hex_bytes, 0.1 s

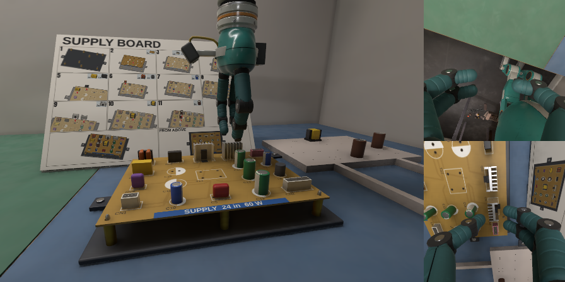R 37 64 322, 0 100 0, -17 0 99, 25, tips 0 -22 146, 12 20 147, -12 20 147. L -355 -53 17, -1 100 0, 89 1 46, 43, tips 0 31 130, 12 -29 130, -12 -29 131. Base. Head -11 15. Camera 149, 0 26 97, 100 0 0

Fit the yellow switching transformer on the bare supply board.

77F85D7F47FF7FF996C3B800800800800800800800800800800800800800800800A89800800800800800800800800800800800800800800
